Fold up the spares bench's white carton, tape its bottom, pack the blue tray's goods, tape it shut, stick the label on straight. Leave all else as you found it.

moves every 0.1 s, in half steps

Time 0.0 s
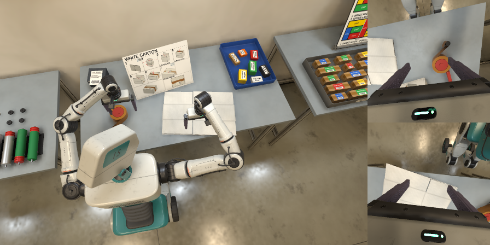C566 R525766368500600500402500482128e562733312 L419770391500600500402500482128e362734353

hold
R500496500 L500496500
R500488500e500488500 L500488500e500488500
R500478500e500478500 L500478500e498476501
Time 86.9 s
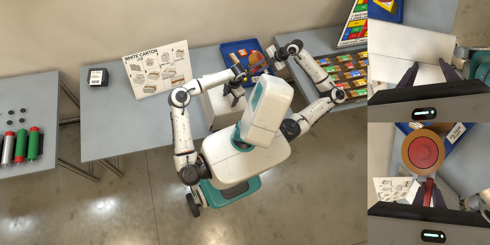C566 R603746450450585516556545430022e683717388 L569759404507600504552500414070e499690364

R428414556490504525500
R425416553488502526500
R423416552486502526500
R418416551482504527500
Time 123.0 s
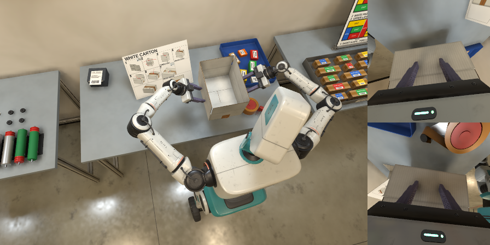C566 R587771432429570492522511403070e684727378 L532771420567571524478489597070e459698337

R491562498476500481500 L511562501470498506500
R489560497487500489500 L511560501482500503500
R489556497493500498500 L511556501492500500500
R489554497e489512507 L511552501
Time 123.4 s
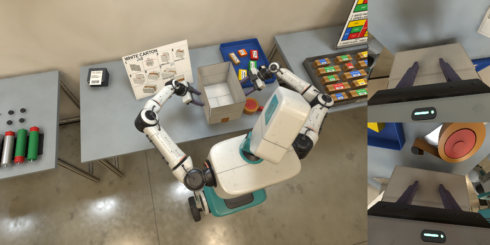C566 R587784432435575485522500402070e678730383 L532785420564575515477500597070e465703345

R489548497e493512504 L511548501
R489542497 L511542501
R489532497 L511532501
R493522498 L508520500
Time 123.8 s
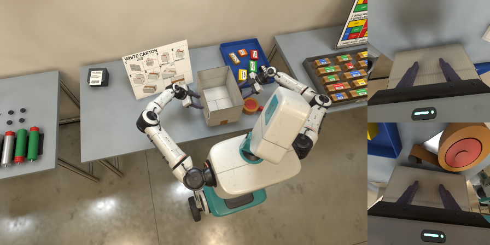C566 R587793432435575485522500402070e677732383 L532793420564575515477500597070e465709346

R513510501 L488510495
R531502506 L469502492
R529500507500500500500 L471500493
hold
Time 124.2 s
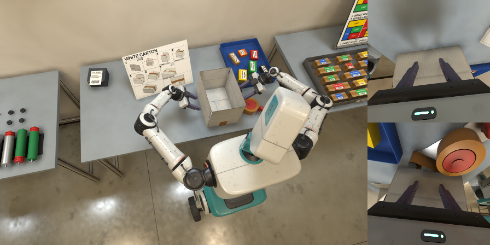C566 R592794433435574485523500403070e678733382 L528794419565574515477500597070e463710344

R502502501
hold
R502498501 L496496499502502499500
R513484503502498499500 L481478499511510501500
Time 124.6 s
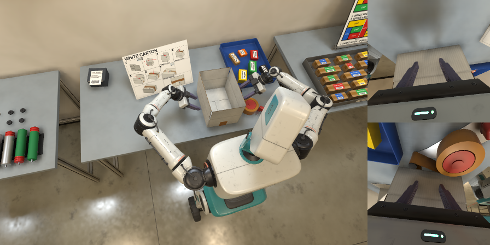C566 R592793433435574485523500403070e678733382 L527793418565574515479498598070e462710344

R529470509505496497500 L468458496521522503500
R539470514518488491500 L471448493539538506500
R543480520532478487500 L478450489554550508500
R544484526536470486500 L484452486561556511500
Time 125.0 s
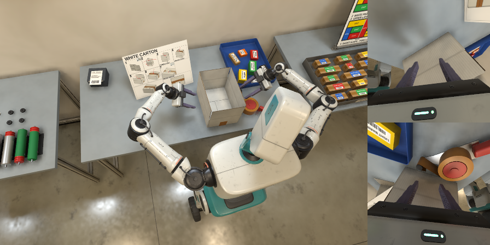C566 R601788437442581491535515407070e681729381 L521782417567572520510465593070e456709337

R548486531535468484500 L488454478561556511500
R551488536535468482500 L493456473559556513500
R554490539535466482500 L496458468561554513500
R557490543532466481500 L499456465561554513500e470502450
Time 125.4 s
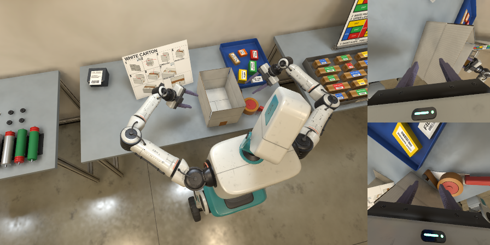C566 R613785445454589500560531426070e682726380 L520772410569568524548432555070e449710327

R559492544530466480500 L502460460562554515500e476502455
R558494547529464478500 L506462459562554516500
R558496549527464478500 L507464457562554516500
R557494551525464479500 L509464454562554516500
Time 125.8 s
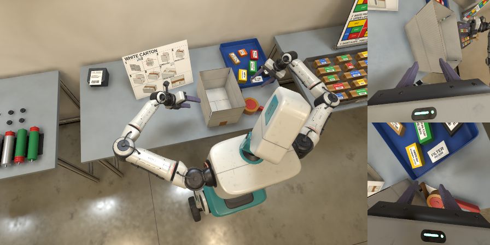C566 R626784456468594509582532453070e680724382 L521764401571565528568427494070e443711315

R557494549525462477500 L510468452560552517500
R557494549524462473500 L510470454560552517500
R554494548522464473500 L510472454563552518500
R549494545520462474500 L509474456565552518500
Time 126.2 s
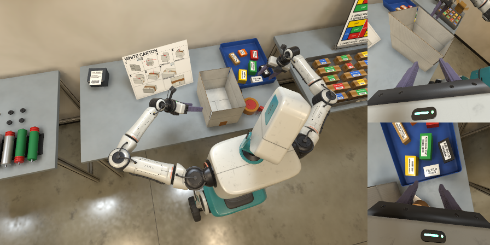C566 R638782466482597517597521484070e678722384 L523757391573561530564455438070e439714305

R546494541518462473500 L510476458563550518500
R541494537515464471500 L509478463563550520500e495502466
R533492532514466474500 L508482467559546519500
R522496519510480483500 L505488480536528511500
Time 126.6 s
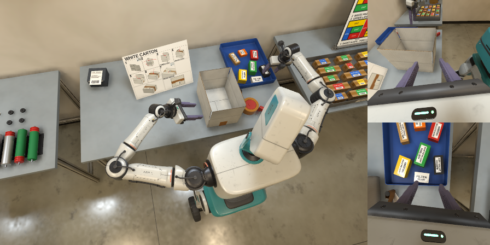C566 R646781474496597525599501512070e675721386 L524753383575558531540498408070e438716296

L502498493511510503500
hold
R498500501500500500500
hold
hold
